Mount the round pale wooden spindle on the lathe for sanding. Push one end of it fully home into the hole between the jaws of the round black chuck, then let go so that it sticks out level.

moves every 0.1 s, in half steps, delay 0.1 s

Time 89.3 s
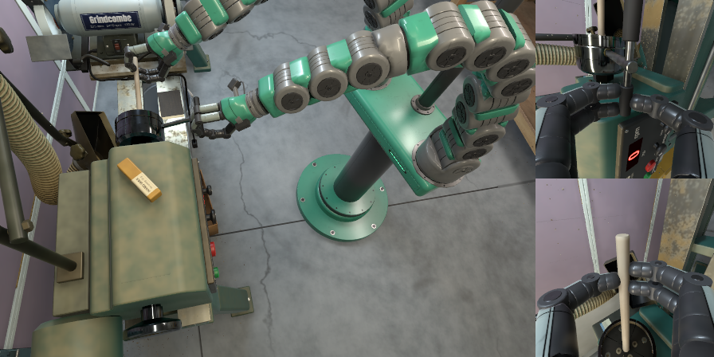C565 R430675405422558474556582514007t500487629i512511631m488510630e535609450 L476667357418556486555583513008t500514629i512489630m488489630e590601373

R502500496497498501500 L504510502530492507500
R502500496 L504512502536490507500
R499500497500500500500 L501512503536490507500
L501512503538490508500
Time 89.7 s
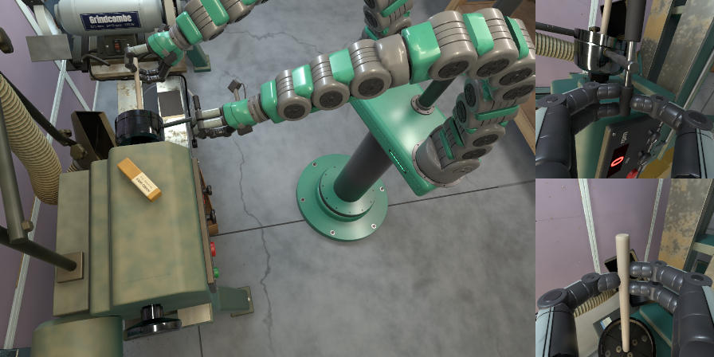C565 R430675404422557473556582513007t500487629i512511631m488510630e535609450 L476669357416554493549580535008t500514629i512490630m488488630e591602366

L502514505538490508500
R500500500 L503514508538490508500
L503514508538490508500
L501512507538490508500
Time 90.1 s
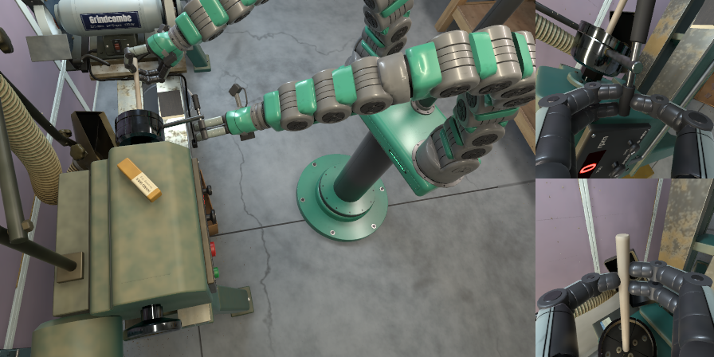C565 R430675404422557474556582514007t500487629i512511631m488510630e535609449 L477671359413550501541570558008t500514629i512490630m488488630e593606358

L500512509538490508500
L500512511538490508500
L500510511538490508500
L500508511538490508500
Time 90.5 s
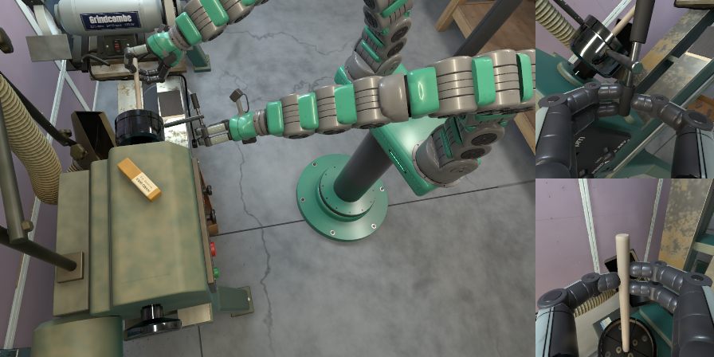C565 R430675404422557474556582514007t500487629i512511631m488510630e535609449 L477673361410544507532554578008t500514629i512490630m488488630e594612349

L499510513538490508500t500488493i500509494
L498510514538492508500
L498510514538490508500
L498508514538490508500
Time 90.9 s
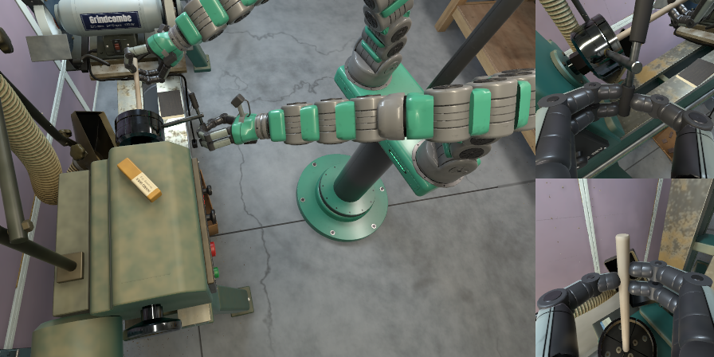C565 R430675404422557474556582514007t500487629i512511631m488510630e535609449 L477674363407536511524533591008t500514629i512490630m488488630e596620342

L498508514538490508500
L498508514538490508500
L498506514538490508500e504552482
L497506516538490508500e500546489
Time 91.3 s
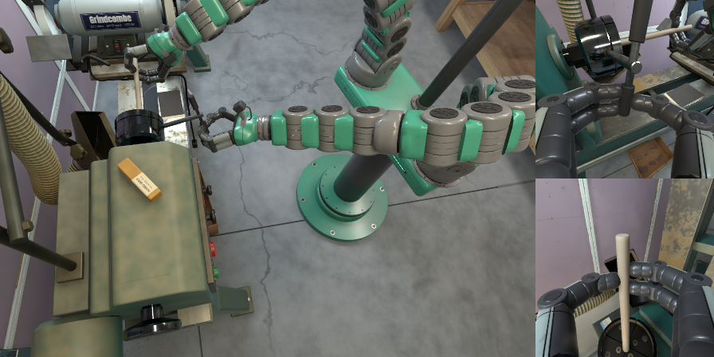C565 R430675404422557474556582514007t500487629i512511631m488510630e535609449 L476675366405527513516508598008t500514629i512490630m488488630e597631337

L495504515538490508500e499540493
L495502515537490510500e497538497
L496500514537490510500e496534498
L495500515538490508500e495530502
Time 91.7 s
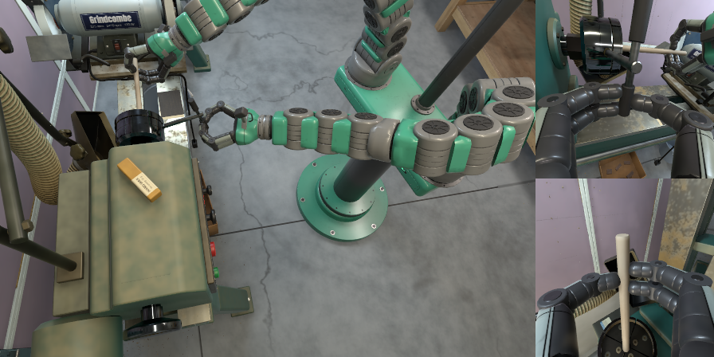C565 R430675404422557474556582514007t500487629i512511631m488510630e535609449 L476675369402518512509483598008t500514629i512490630m488488630e597638336

L495498515538490508500e492524507
L501500498492502499500e501496498
Le504488495
hold
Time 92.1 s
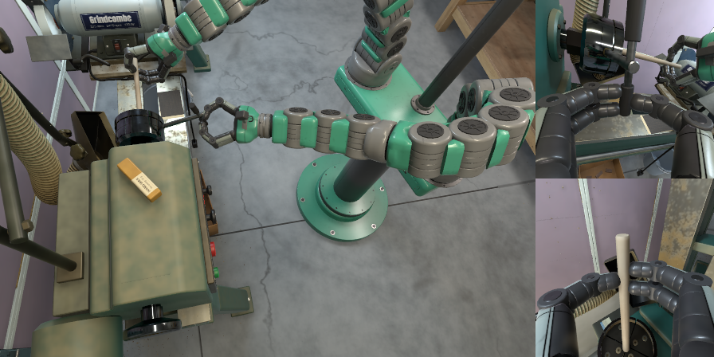C565 R430675404422557474556582514007t500487629i512511631m488510630e535609449 L476675369402517511508480598008t500514629i512489630m488489630e597639336

hold
hold
R500500500502500501500
R498502499504502502500
hold
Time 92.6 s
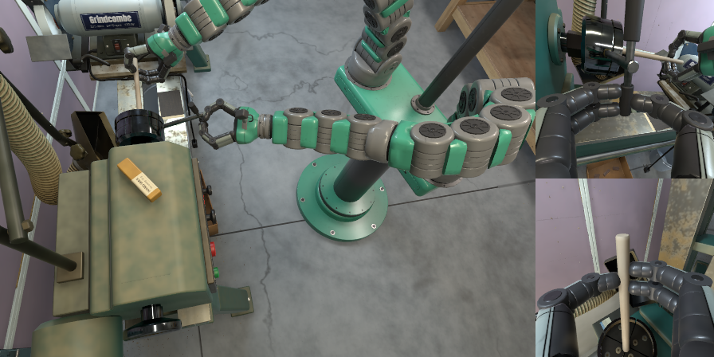C565 R430675404422557474555582514007t500487629i512511631m488510630e536609448 L476675369402517511508480598008t500514629i512489630m488489630e597639336

hold
hold
R502500496
R502500495501500498500
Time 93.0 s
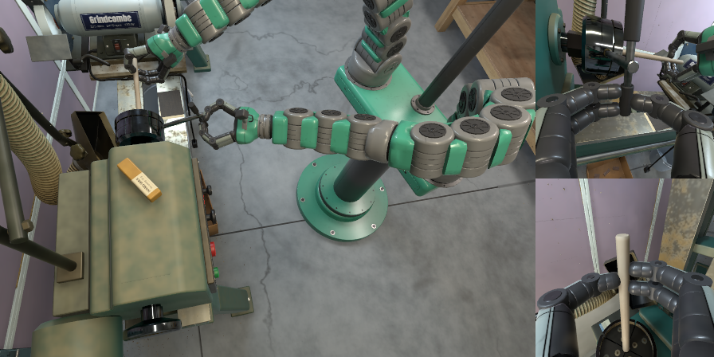C565 R430676404422557475555582514007t500487629i512511631m488510630e536609447 L476675369402517511508480598008t500514629i512489630m488489630e597639336

hold
R500500496
R500500496
R501500494
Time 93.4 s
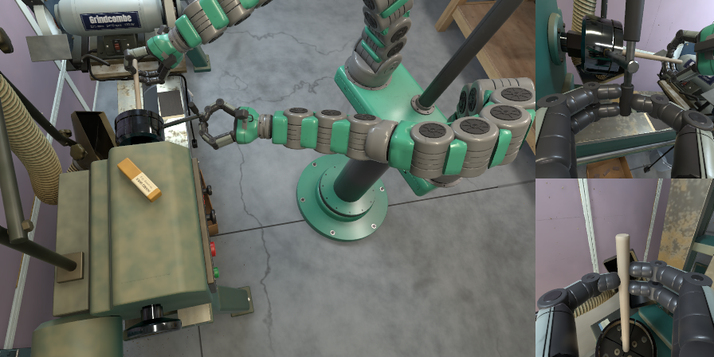C565 R430676403422558476556582515007t500487629i512511631m488510630e536609447 L476675369402517511508480598008t500514629i512489630m488489630e597639336

R501500494
R502500490i500491496m500490494
Rt500511493i500490494m500489493
R501500492t500512493i500489494
Rt500513492m500488493
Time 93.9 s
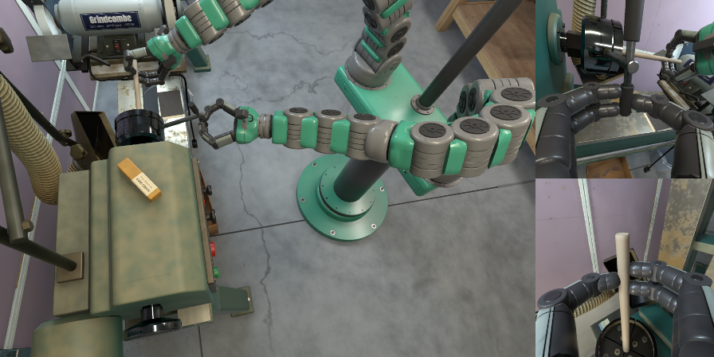C565 R430676402422558476556582514006t500487629i512511631m488510630e536609446 L476675369402517511508480598008t500514629i512489630m488489630e597639336

Ri500489494
hold
R501500498
R501500503
hold
R500500500
L500500500
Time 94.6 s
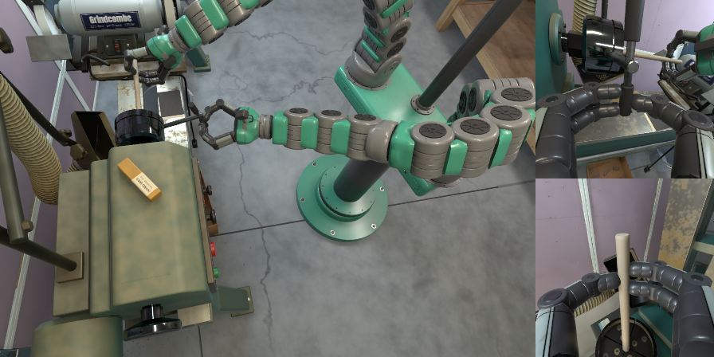C565 R430676403422558475556582515006t500487629i512511631m488510630e535609447 L476675369402517511508480598008t500514629i512489630m488489630e597639336

hold
Rt500510494i500491495m500491494 Lt500487492i500510495
R499500502t500509495i500492496m500492495
R499500502501500503500
hold
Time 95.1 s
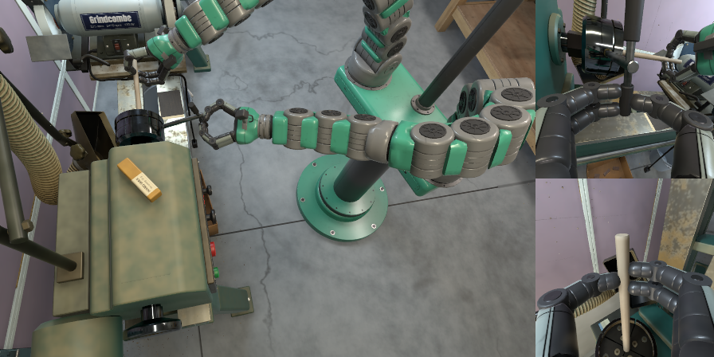C565 R430676403422558475556582515007t500487629i512511631m488510630e536609446 L476675369402517512508480598007t500514629i512489630m488489630e597639336

hold
R499500497
hold
R500502496
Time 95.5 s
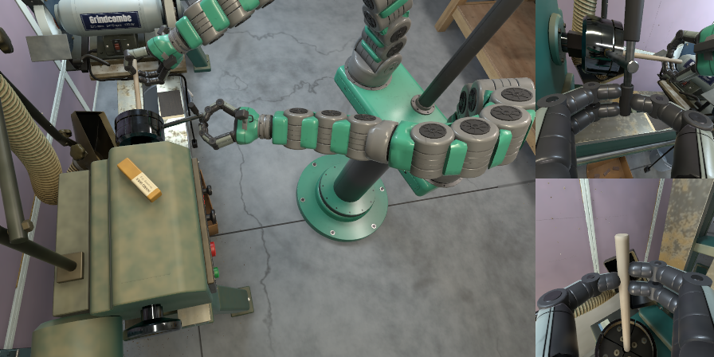C565 R430676403421557476555582515007t500487629i512511631m488510630e536609446 L476675369402517511508480598007t500514629i512489630m488489630e597639336

R501500494
hold
Rt500510493i500491495m500490494
Rt500512493i500490495m500489494 L500500500
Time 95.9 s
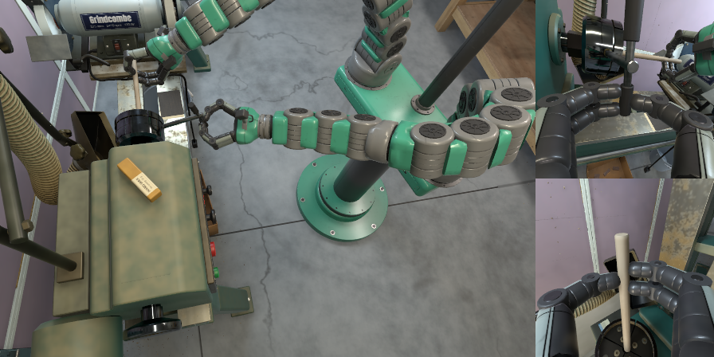C565 R430676403421557476555582515007t500487629i512511631m488510630e536609445 L476675369402517511508480598007t500514629i512489630m488489630e597639336

R502500496t500513492i500489494m500488493
hold
R500500500498502499500
R500500504
hold
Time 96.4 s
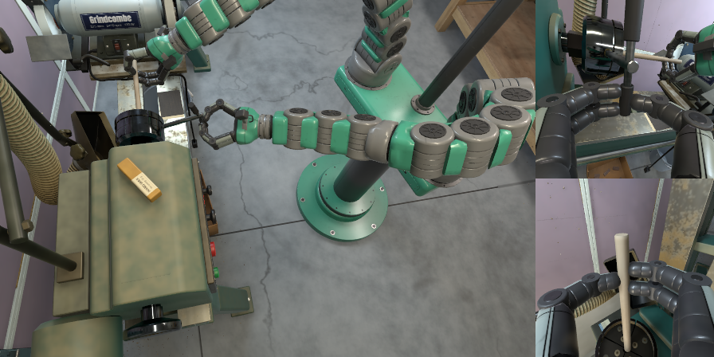C565 R430676403422557476555582514006t500487629i512511631m488510630e536609446 L476675369402517511508480598007t500514629i512489630m488489630e597639336

Rt500511493i500490494m500490494
Rt500509495i500492496m500492496 L500500500
hold
hold
hold
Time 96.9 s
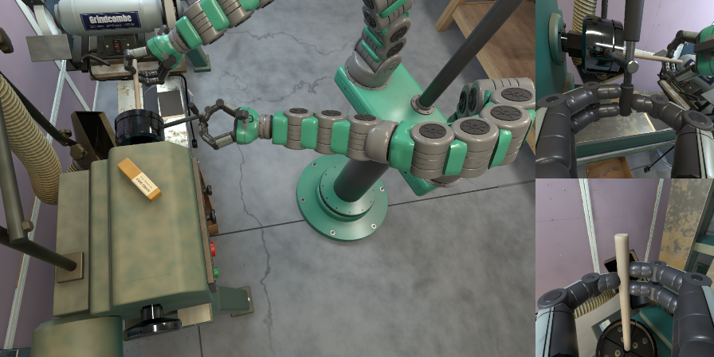C565 R430676403421557476555582514007t500487629i512511631m488510630e536609446 L476675369402517512508480598007t500514629i512489630m488489630e597639336

R501498498498500499500
R501498498496498498500
L500500500
hold
hold
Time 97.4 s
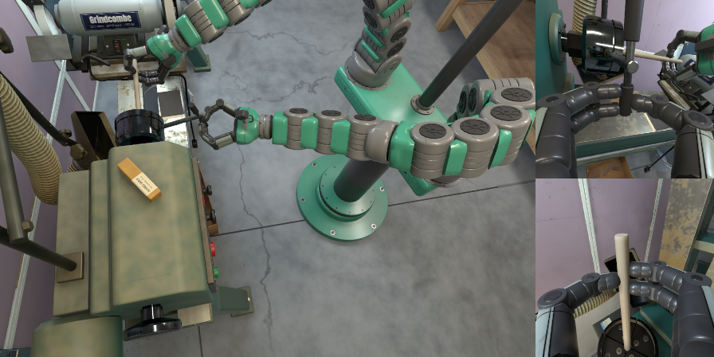C565 R430676403422557474556582513007t500487629i512511631m488510630e535609447 L476675369402517511508480598007t500514629i512489630m488489630e597639336

hold
R499502502
hold
R500500500
hold
R501500498
R501500498
